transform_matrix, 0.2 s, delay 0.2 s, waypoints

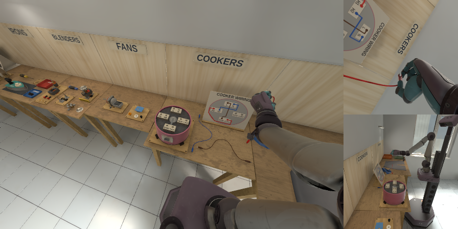R 565 -42 419, 84 -54 -8, 55 83 6, 1, tips 17 35 106, 19 56 108, 7 45 63, -10 43 56, -22 41 51. Base. Camera 9 188 795, 56 28 -78, 45 -89 0
matrix: -0.035 0.548 0.836 0.565 0.091 0.835 -0.543 -0.042 -0.995 0.057 -0.079 0.419; gripper: 0.001; thumb: 0.017 0.035 0.106; index: 0.019 0.056 0.108; middle: 0.007 0.045 0.063; ring: -0.010 0.043 0.056; little: -0.022 0.041 0.051
base: 0.000 0.000 0.000

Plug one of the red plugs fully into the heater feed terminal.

gripper: 0.000; thumb: 0.018 0.038 0.104; index: 0.020 0.051 0.105; middle: 0.007 0.044 0.063; little: -0.021 0.041 0.051
base: 0.000 -0.001 0.000
